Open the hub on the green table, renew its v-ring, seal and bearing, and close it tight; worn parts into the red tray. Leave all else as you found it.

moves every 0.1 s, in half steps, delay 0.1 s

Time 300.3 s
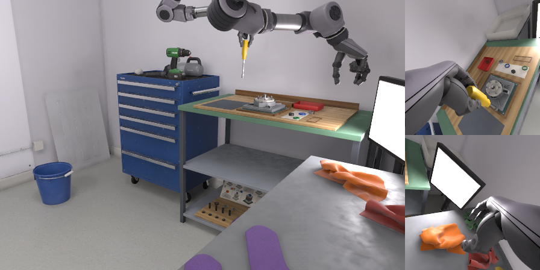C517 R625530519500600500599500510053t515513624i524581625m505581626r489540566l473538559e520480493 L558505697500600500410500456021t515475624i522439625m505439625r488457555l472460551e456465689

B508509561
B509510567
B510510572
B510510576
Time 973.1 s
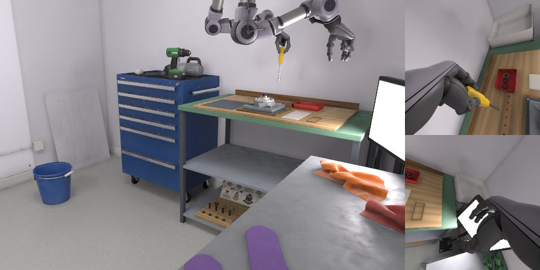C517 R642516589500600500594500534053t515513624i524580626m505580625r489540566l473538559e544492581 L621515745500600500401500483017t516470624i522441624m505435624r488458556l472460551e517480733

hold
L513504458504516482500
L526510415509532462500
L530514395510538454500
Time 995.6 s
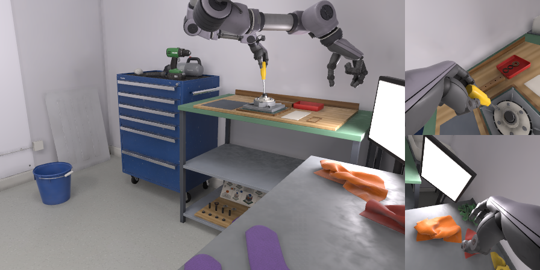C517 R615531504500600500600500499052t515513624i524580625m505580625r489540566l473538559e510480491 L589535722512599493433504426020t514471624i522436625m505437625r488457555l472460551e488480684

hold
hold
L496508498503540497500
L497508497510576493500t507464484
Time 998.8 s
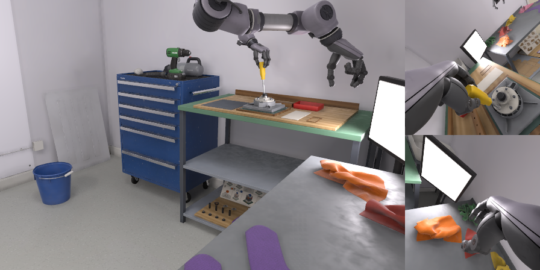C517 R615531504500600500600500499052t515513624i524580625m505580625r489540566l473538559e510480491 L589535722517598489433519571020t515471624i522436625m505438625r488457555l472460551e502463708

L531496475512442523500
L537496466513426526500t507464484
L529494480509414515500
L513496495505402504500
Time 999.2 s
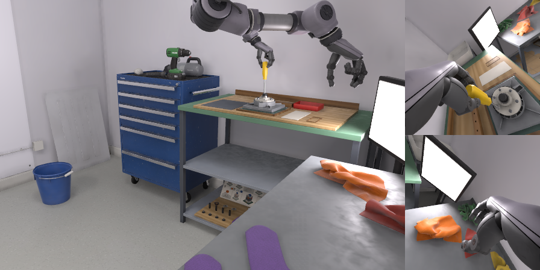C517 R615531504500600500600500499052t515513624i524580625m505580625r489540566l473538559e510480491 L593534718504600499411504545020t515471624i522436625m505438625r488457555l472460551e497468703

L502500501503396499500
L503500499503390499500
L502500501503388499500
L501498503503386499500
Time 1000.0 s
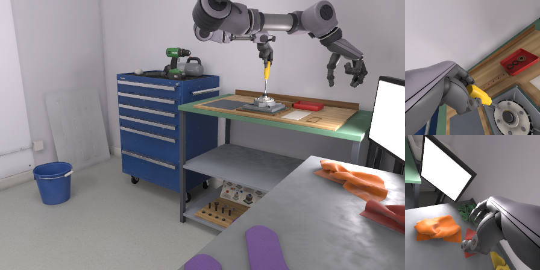C517 R615531504500600500600500499052t515513624i524580625m505580625r489540566l473538559e510480491 L595534718499600502454502411020t518472624i522436625m505439625r488457555l472460551e506489669

L502498501501424503500
L500498500503466503500
Lt502464484
hold
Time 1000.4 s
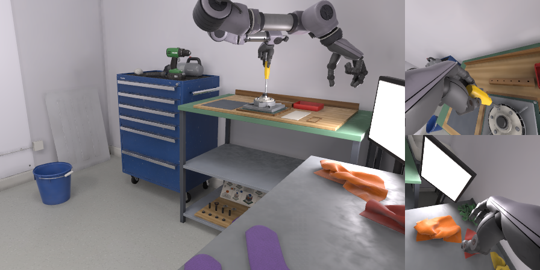C517 R615531504501600500600499499052t515513624i524580625m505580625r489540566l473538559e510480491 L595533718498600502507502400019t517472624i522436625m505439625r488457555l472460551e521489663

hold
hold
L501502503499500502500
L502506505497500503500
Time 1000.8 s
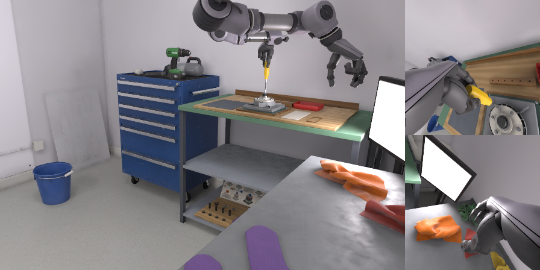C517 R615531504500600500600500499052t515513624i524580625m505580625r489540566l473538559e510480491 L595534718497600503507503400020t515471624i522436625m505438625r488457555l472460551e521489663

L501506503
L500506500499500502500
hold
hold
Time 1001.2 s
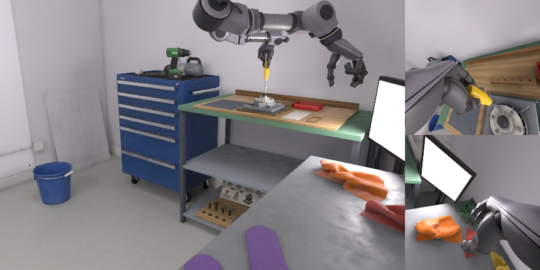C517 R615531504500600500600500499052t515513624i524580625m505580625r489540566l473538559e510480491 L595534718495600501507502400020t515471624i522436625m505438625r488457555l472460551e522489663

L498504499
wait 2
L499498497
L499492497
hold
L500496500502500501500
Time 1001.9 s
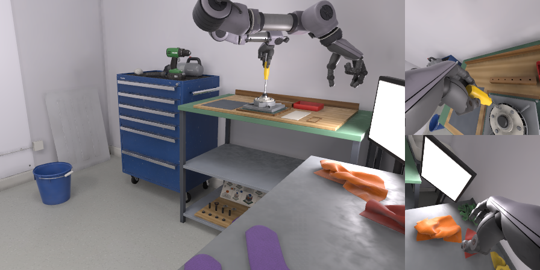C517 R615531504500600500600500499052t515513624i524580625m505580625r489540566l473538559e510480491 L595534718495600501507501400020t515471624i522436625m505438625r488457555l472460551e522489663

hold
hold
hold
L466504513493498481500
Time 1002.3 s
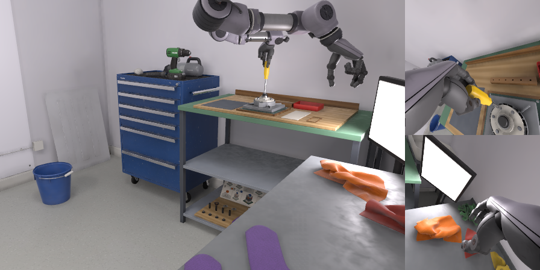C517 R615531504500600500600500499052t515513624i524580625m505580625r489540566l473538559e510480491 L595534718495600502507502400020t515471624i522436625m505438625r488457555l472460551e522489663

L436506524486500467500
L445508519489500475500
L482506505494502489500
L503504497500514496500
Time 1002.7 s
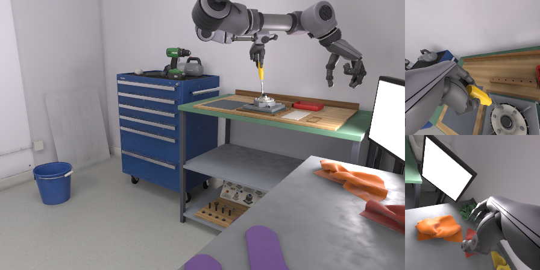C517 R614531504500600500600500499052t515513624i524580625m505580625r489540566l473538559e510480491 L586535721511599495507495400020t515471624i522436625m505438625r488457555l472460551e506488670

L503502499504526500500
L503502497505532498500
L504502495505532498500
L502502496505532498500
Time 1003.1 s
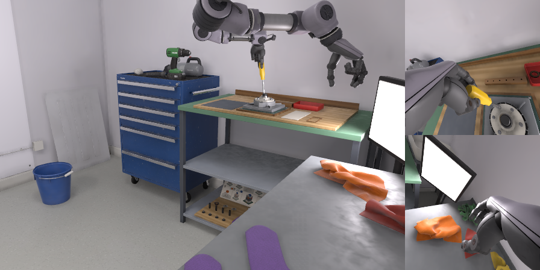C517 R615531504500600500600500499052t515513624i524580625m505580625r489540566l473538559e510480491 L587535720511599496488497401020t515471624i522436625m505438625r488457555l472460551e501488671

L503502497505534498500
L503502499506540496500
L501502498506544496500
L498502499503530497500
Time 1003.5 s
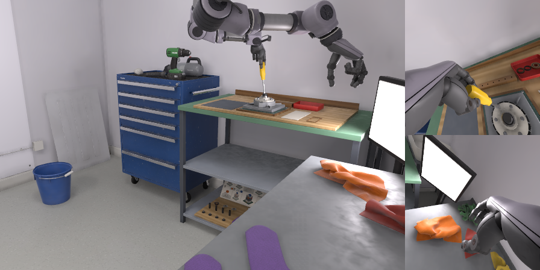C517 R615531504500600500600500499052t515513624i524580625m505580625r489540566l473538559e510480491 L588535720512599497462502407019t515471624i522436625m505438625r488457555l472460551e495486674

hold
hold
hold
L500502500505534498500
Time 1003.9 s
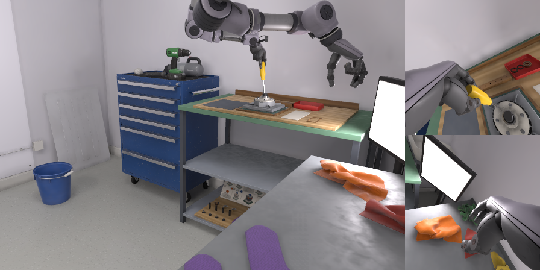C517 R615531504500600500600500499052t515513624i524580625m505580625r489540566l473538559e510480491 L588535720513599497454503411019t515471624i522436625m505438625r488457555l472460551e491485676

L501502498511564496500
L496502498508548497500
L499502497503520497500
hold
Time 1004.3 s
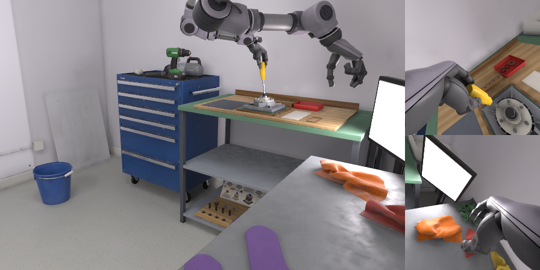C517 R615531504500600500600500499052t515513624i524580625m505580625r489540566l473538559e510480491 L588535720513599499430508429019t518471624i522435625m505439625r488457555l472460551e486481681

hold
L509502500499490506500
L520500496500478513500
L528500491503476517500
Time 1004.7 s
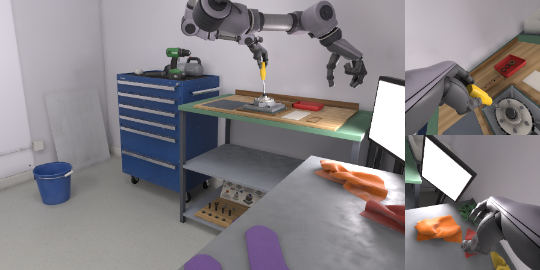C517 R615531504500600500600500499052t515513624i524580625m505580625r489540566l473538559e510480491 L589535720511599499433507426019t518471624i522435625m505439625r488457555l472460551e487482681

L529502489505480518500
L527504488505488518500
L523504488504496515500
L514502493
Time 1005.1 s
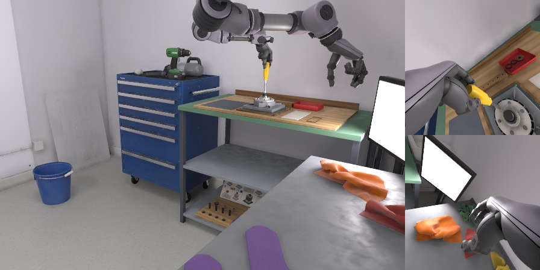C517 R615531504500600500600500499052t515513624i524580625m505580625r489540566l473538559e510480491 L594535718499600503442502419019t516471624i522435625m505438625r488457555l472460551e501488672

hold
hold
hold
L498500499500530500500
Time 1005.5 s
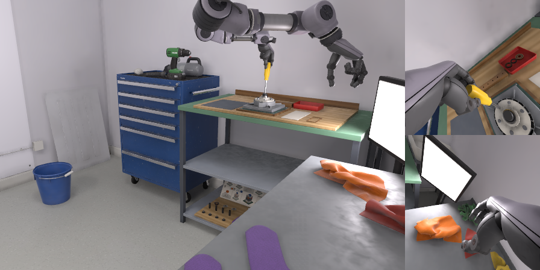C517 R615531504500600500600500499052t515513624i524580625m505580625r489540566l473538559e510480491 L595535718497600504442501419019t516471624i522435625m505438625r488457555l472460551e504488670

L496500498499554497500
L496500500499540497500t501465484
L500500500499516497500
hold
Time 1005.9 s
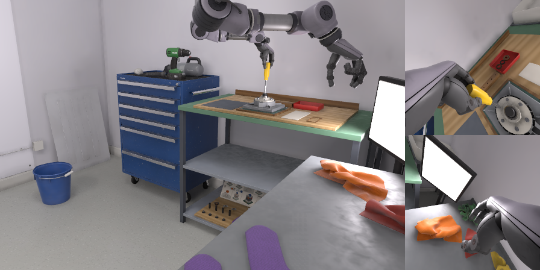C517 R615531504500600500600500499052t515513624i524580625m505580625r489540566l473538559e510480491 L595535717498600504424501436019t519472624i522435625m505440625r488457555l472460551e499486675

hold
L500500500500514500500
L500500500500524500500
L500500500500518500500t497464484
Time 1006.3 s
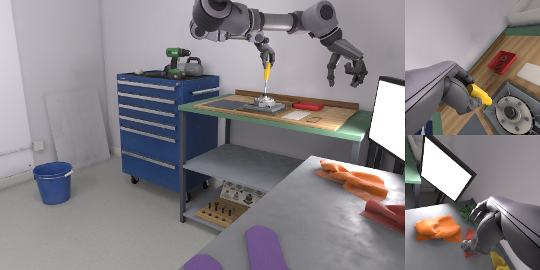C517 R615531504500600500600500499052t515513624i524580625m505580625r489540566l473538559e510480491 L595535717499600504420502440019t519471624i522435625m505440625r488457555l472460551e498486676

hold
hold
hold
L502500501498470499500
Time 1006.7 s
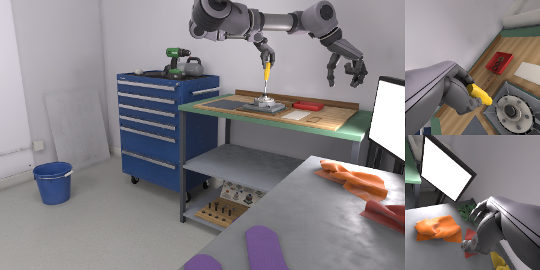C517 R615531504500600500600500499052t515513624i524580625m505580625r489540566l473538559e510480491 L595535717499600504417502444019t518471624i522435625m505440625r488457555l472460551e497485678

L502500501500442500500
L503500497500454500500
hold
L497500501
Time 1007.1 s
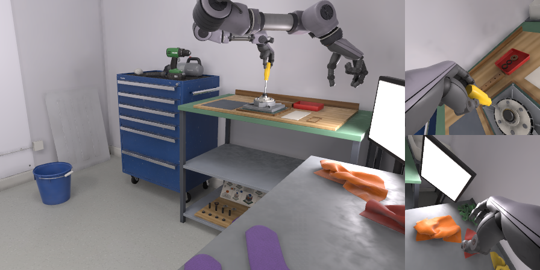C517 R615531504500600500600500499052t515513624i524580625m505580625r489540566l473538559e510480491 L595535717498600504436502423019t512471623i522436625m505438625r488457555l472460551e502488672

Lt505465485
hold
hold
L500498500499494502500
L500496500499492502500t506465485
